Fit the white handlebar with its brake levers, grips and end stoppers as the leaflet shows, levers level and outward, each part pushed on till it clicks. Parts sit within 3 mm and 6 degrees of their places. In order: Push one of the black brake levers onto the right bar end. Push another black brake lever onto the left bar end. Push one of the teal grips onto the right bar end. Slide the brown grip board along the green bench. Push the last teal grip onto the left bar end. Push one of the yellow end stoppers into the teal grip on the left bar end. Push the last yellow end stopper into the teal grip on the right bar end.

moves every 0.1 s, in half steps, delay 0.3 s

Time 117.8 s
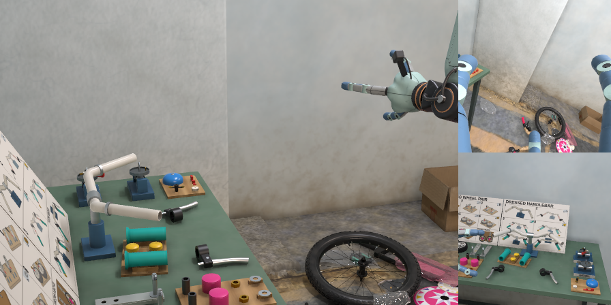C519 R578594636456507589589511544142t500418647i571541647m429541647e634511607

hold
B503499500
B511496500
B522492500
B532488500
B541485500
B550482501
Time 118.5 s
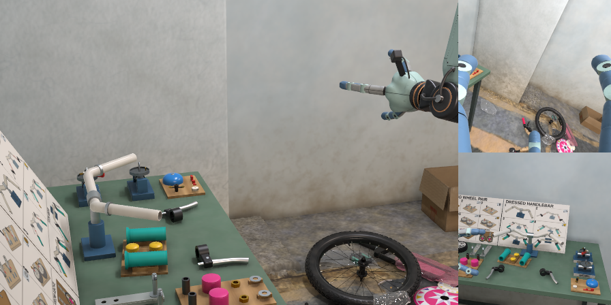C519 R575594637455507589589511544142t500418647i571541647m429541647e629511608

B555480501
B558478500
B560477500
B560478501
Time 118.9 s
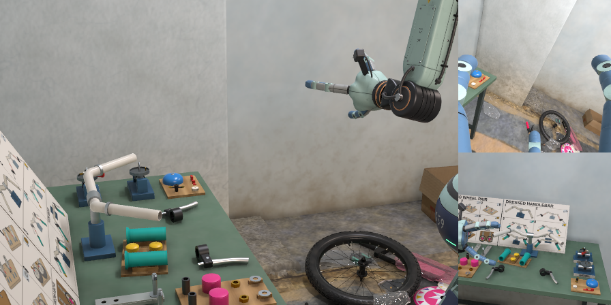C519 R552594641455507589589511544142t500418647i571541647m429541647e608511613

B560478501
B556479500
B550481500
B542485501
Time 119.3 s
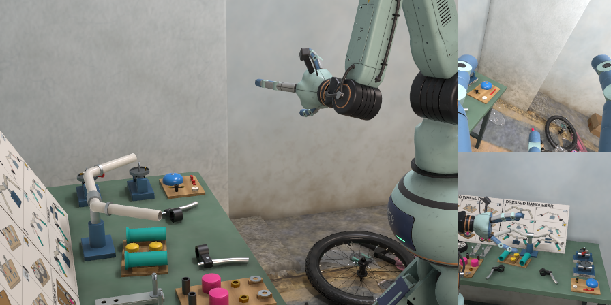C519 R524594647455507589589511544142t500418647i571541647m429541647e580511618

B533488501
B523491500
B513495500
hold
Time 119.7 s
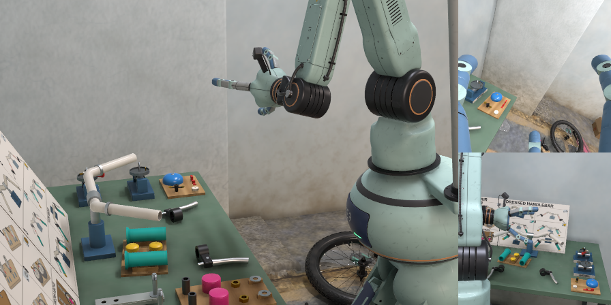C519 R505594651455507589589510544142t500418647i571541647m429541647e563511621

hold
hold
hold
hold
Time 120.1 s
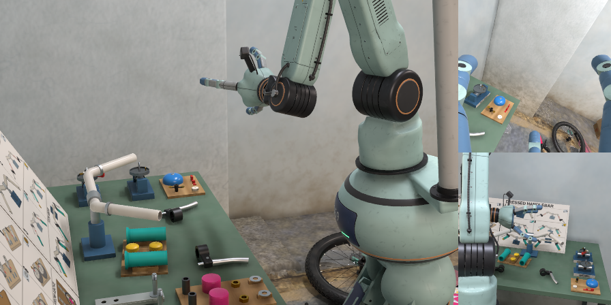C519 R501594652455507589589511544142t500418647i571541647m429541647e556511623

hold
hold
R498504501493502504500t500504500i496498500m504498500
R494510502482502510500t500512500i490494500m510494500
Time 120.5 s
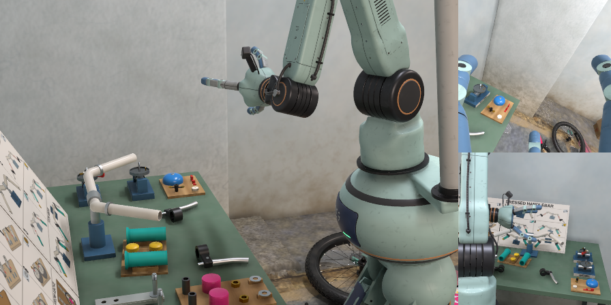C519 R500594652455507589589511544142t500418647i571541647m429541647e556511623

R489516504467506516500i490494500m510494500
R485522505455512523500t500510499i491495499m509495499
R480532504440518529500t500506500i491495500m509495500
R478536505432524532500t500505500i490495500m510495500
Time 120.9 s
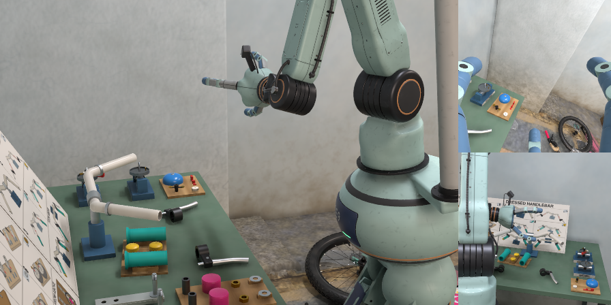C519 R500596652456513589589519541131t500426647i564537647m436537647e557511624

R475538506429532533500t500505500i490494500m510494500
R475538506430540532500t500507500i490494500m510494500
R473540506432546532500t500508500i490494500m510494500
R473540506438550528500t500508500i490494500m510494500
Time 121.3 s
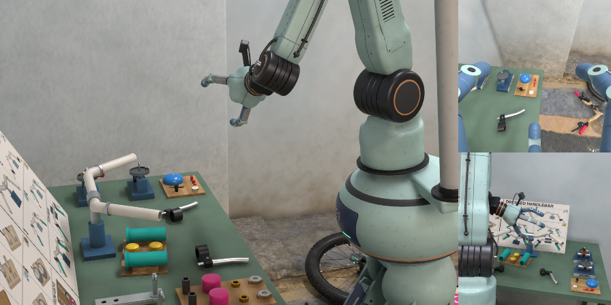C519 R495605653465548581584555504106t500436647i551530647m449530647e564508632

R473542506440556529500t500508500i490494500m510494500
R473542506446560529500t500508500i490494500m510494500
R473542508450564528500t500509500i489494500m511494500
R473544508452566528500t500511500i489494500m511494500
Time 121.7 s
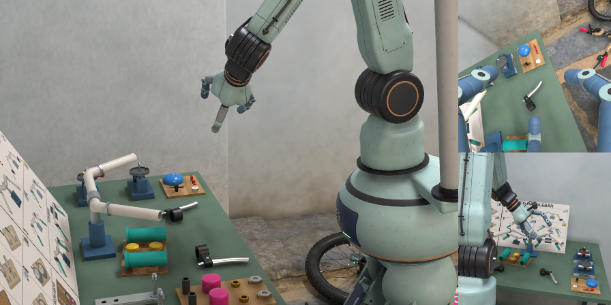C519 R489615654478576561559560446081t500445647i539523647m461523647e564508634

R473546508456570526500t500512500i495497500m505497500
R473544508458572521500t500512500i495497500m504497500
R473544506461572516500t500512500i498499500
R473546508462574514500t500506498i489494496m511494496
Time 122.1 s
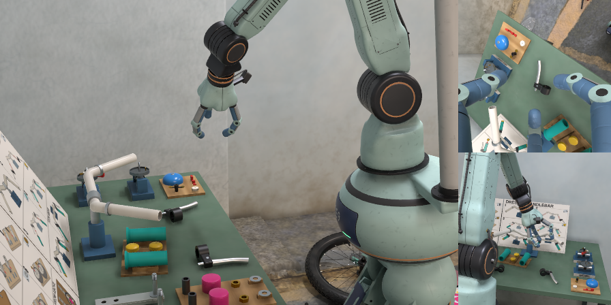C519 R484624655486590542516544412057t500456647i529517647m471517647e559509636

R473546508465576515500t500504500i499500500m501500500
R473546508467576515500t500508498i491495497m509495497
R473546508469578516500t500515495i485491493m515491493
R473548508471580515500t500500501i504502501m497502501
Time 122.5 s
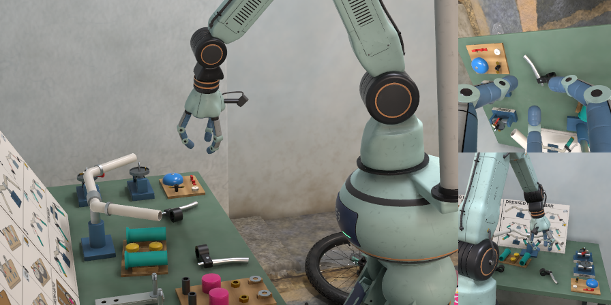C519 R478634657492598520459515410039t500468646i522513645m478513645e548513639

R475548508473580515500
R475548508473578515500
R475550506473574513500
R475550506474566510500t500499500
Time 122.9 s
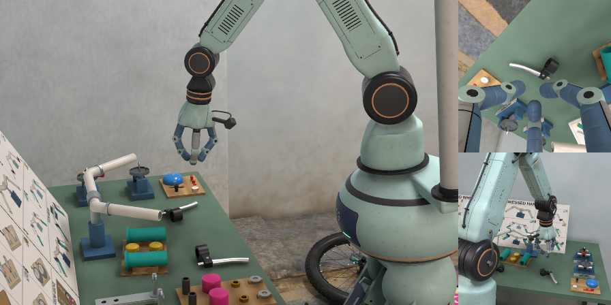C519 R471647658487599502410489457033t500473646i520512645m480512645e537519645

R478548505477554507500
R484540501482540503500
R489530499490522503500m499500500
R494520500494510502500
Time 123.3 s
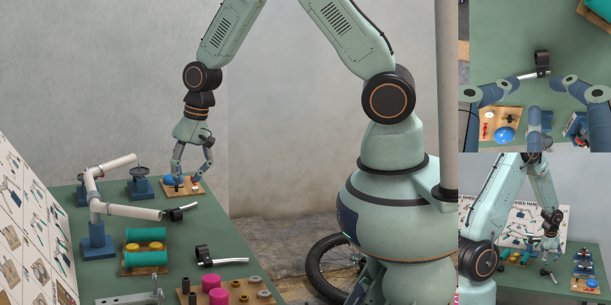C519 R466658659478597492403479510043t500470647i525515646m475514646e528525649

R497510499
hold
hold
R500500500
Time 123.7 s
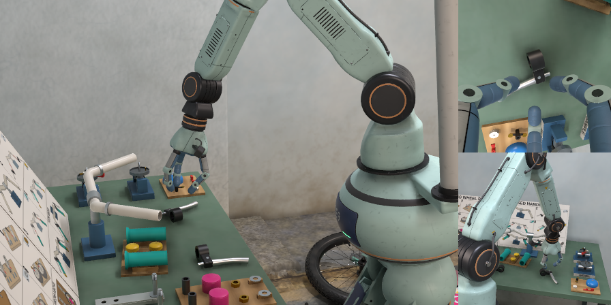C519 R464662659476597490405479522043t500470647i525515646m475514646e525528651

hold
R496504499501496497500
R489510499504492492500
R482518502506486486500
R475524501506482479500
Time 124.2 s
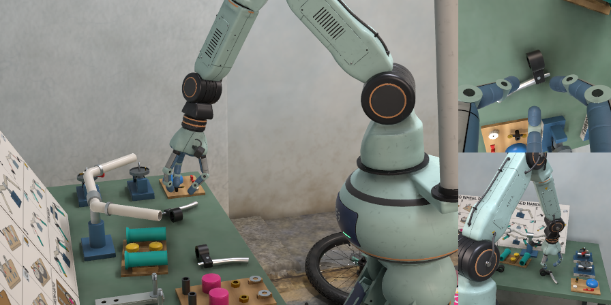C519 R463663659477597490404479520043t500470647i525515646m474515646e524529651

R473530502505478477500
R471532503505478477500
R478534503505482482500
R485534500504488486500
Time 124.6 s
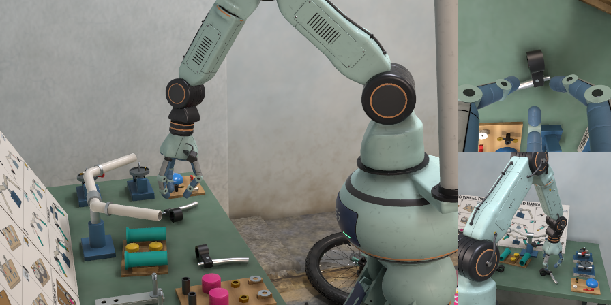C519 R459668659492599492401492507043t500470647i525515646m474514646e517537651

R494534500502492493500
R497532499t500505500i496498500m504498500
R499524498500500500500
R501516497t500505500i496498500m504498500
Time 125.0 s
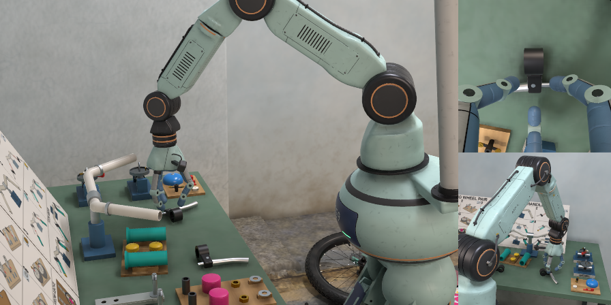C519 R456675660503600494400503496043t500470647i525515646m474514646e510546651

Rt500505500i496498500m504498500
R500502500t500505500i496498500m504498500
Rt500505500i496497500m504498500
Rt500505500i496497500m504498500
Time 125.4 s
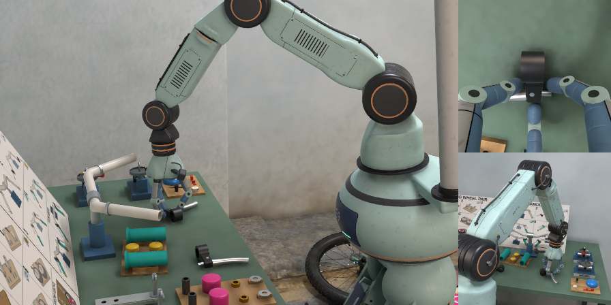C519 R456679659504600494400503496033t500476647i521513647m479512647e508549651

Rt500505500i496497500m504498500
Rt500501500i499500500m504497500
R500498500m504497500
R500494500t500505498i495497498m504498498
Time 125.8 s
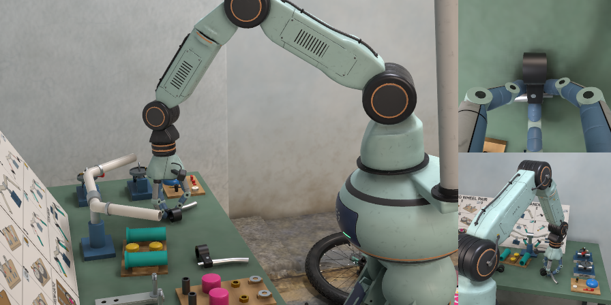C519 R456679659503600494400503496023t500482647i518510647m483510647e508549651

R500486500t500513495i486491493m512494494
R499474503t500515493i483489491m515492491
R496460508501498502500
R490446514503494501500i483489491m514491492
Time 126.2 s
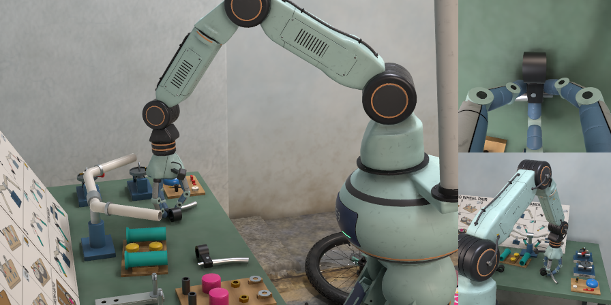C519 R456678659503600494400503496021t500482647i517510647m485509647e508548651

R481434521503490503500t500514493i482489489m515491491
R470426532506486506500t500515492i480488488m517489490
R461424544509482508500t500517491i479486486m519488488
R455428552509478508500
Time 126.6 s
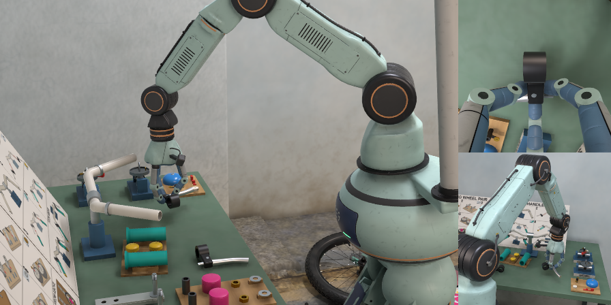C519 R454668662502600495400502493019t500484647i516510647m486509646e511543651

R450436553509476508500
R448446548511476507500i479486487
R453462538511480507500
R459474523508486506500
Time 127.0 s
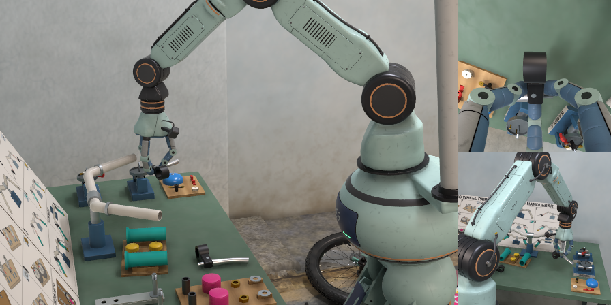C519 R444650673496600502403496476018t500484646i516510646m486508646e516538653

R468486510506490505500
R479494500
R487498493
hold
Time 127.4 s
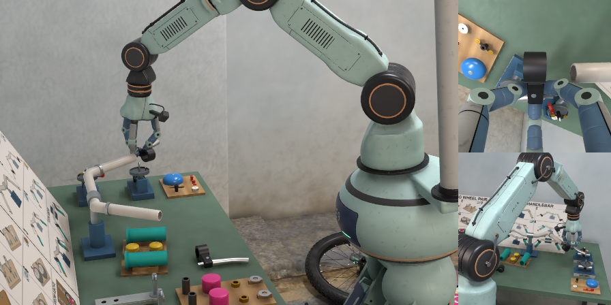C519 R435644679491599507407494465018t500484646i516510646m486508646e515540655

hold
hold
hold
R496500495499498498500
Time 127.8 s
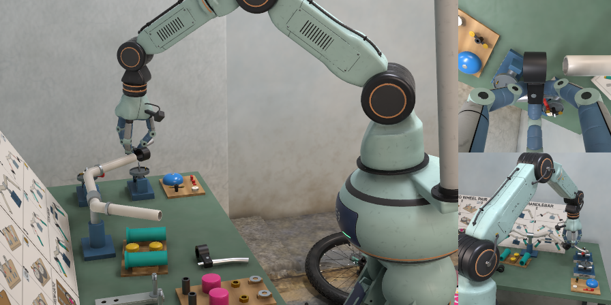C519 R433644678491599507407494464018t500484646i516510646m486508646e514541654

R492500488499498496500
R488502483500498494500
R487502479500498492500
R486500481i480485487m519489488
R488500487
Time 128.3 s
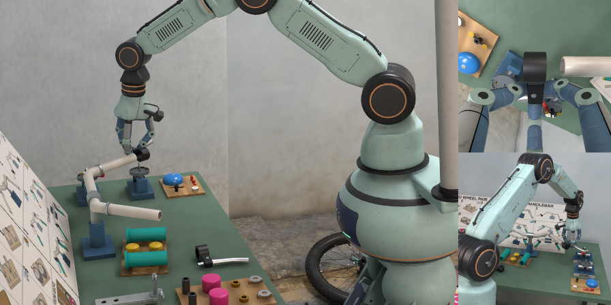C519 R432644677493599507407496463018t500484646i516510646m486508646e512543653

R493500492
R496500493
R497500497
hold
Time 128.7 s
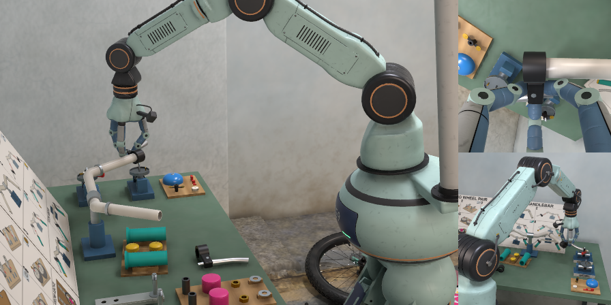C519 R430644673496600506407498463018t500484646i516509646m486509646e510546652

hold
hold
R499500498499506498500t500520489i476483483m522487485
R494500494499510498500t500521488i475483482m523486484
R486500483499510498500
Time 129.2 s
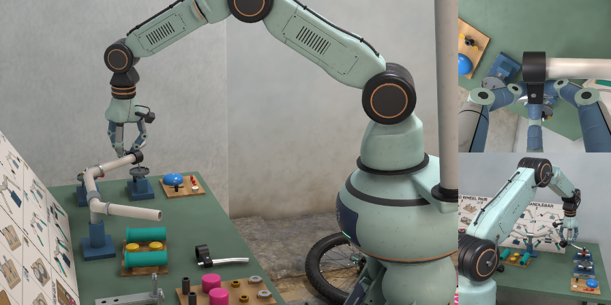C519 R429644672496600506407498463018t500484646i516509646m486509646e510546652

R477500474500510500500
R470500463500506500500
R462500453i475483482
R457500449
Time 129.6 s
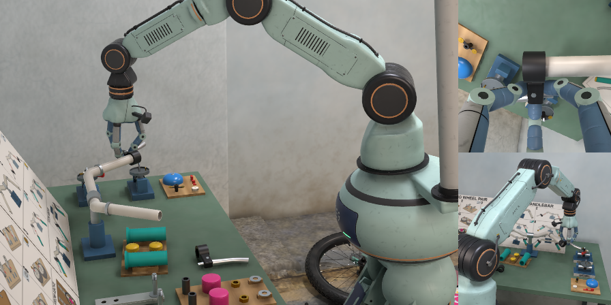C519 R428644671497600506405499468018t500484646i516509646m486508645e509548651

R457500449
R462500453
R469500461
R476500472
